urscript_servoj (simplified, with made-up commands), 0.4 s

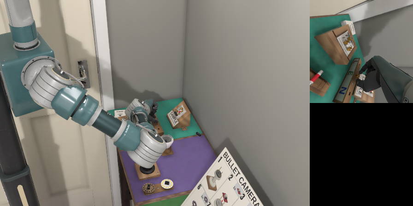R joints 48 37 -88 103 4 -37 12, 522 15 51, 61 -11 -79, 25 97 6, 7, tips 15 31 124, 16 63 126, 7 43 74, -10 40 66, -21 39 59. Torso joints 792. Base. Camera -141 -1093 1115, 41 68 -60, 86 -52 0
servoj([0.8301, 0.6372, -1.5345, 1.7951, 0.0670, -0.6443, 0.2060])
rq_move(237)
set_thumb([0.015, 0.031, 0.124])
set_index([0.016, 0.063, 0.126])
set_middle([0.007, 0.043, 0.074])
set_ring([-0.010, 0.040, 0.066])
set_little([-0.021, 0.039, 0.059])
set_torso([0.792])
set_base([0.000, 0.000, 0.0000])

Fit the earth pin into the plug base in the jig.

servoj([0.8257, 0.6358, -1.5367, 1.7858, 0.0642, -0.6292, 0.2034])
rq_move(254)
set_thumb([0.015, 0.035, 0.124])
set_index([0.016, 0.058, 0.126])
set_middle([0.007, 0.043, 0.073])
set_little([-0.021, 0.039, 0.060])
set_base([0.000, 0.000, -0.0001])
